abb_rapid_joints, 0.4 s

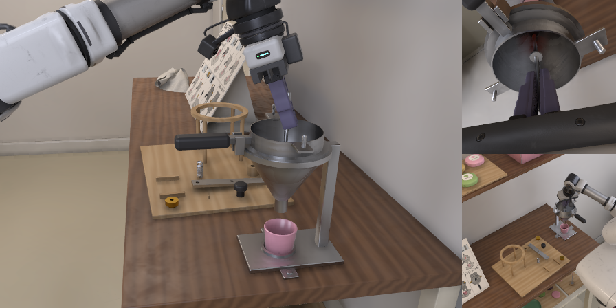R joints 73 97 -69 95 -95 95 -138, 766 -248 232, 33 -13 -93, 35 94 0, 5. Torso joints 632. Camera 554 -842 429, 19 90 -38, 98 -20 2
MoveAbsJ [73.3,97.0,-68.5,95.4,-95.3,95.5,-137.9], vmax, fine, tool0;
g_MoveTo 5.2;
Set_torso [631.9];

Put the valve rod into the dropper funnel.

MoveAbsJ [73.8,95.8,-69.7,96.5,-96.3,94.4,-137.5], vmax, fine, tool0;
g_MoveTo 0.0;
